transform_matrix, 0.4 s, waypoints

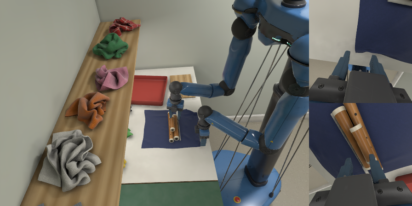R 432 -192 847, 3 0 -100, 91 -42 2, 41. L 314 -14 801, 0 0 -100, -17 -98 0, 50. Base. Camera 630 750 1855, -6 -73 -68, -98 16 -8
right matrix: 0.416 0.909 0.029 0.432 0.909 -0.416 0.003 -0.192 0.014 0.025 -1.000 0.847; gripper: 0.041
left matrix: 0.985 -0.174 -0.001 0.314 -0.174 -0.985 -0.001 -0.014 0.000 0.001 -1.000 0.801; gripper: 0.050
base: 0.000 0.000 0.000

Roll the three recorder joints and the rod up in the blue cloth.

right matrix: 0.755 0.652 0.066 0.366 0.654 -0.756 -0.008 -0.233 0.045 0.049 -0.998 0.847; gripper: 0.043
left matrix: 0.978 -0.171 0.122 0.316 -0.169 -0.985 -0.022 -0.016 0.124 0.001 -0.992 0.800
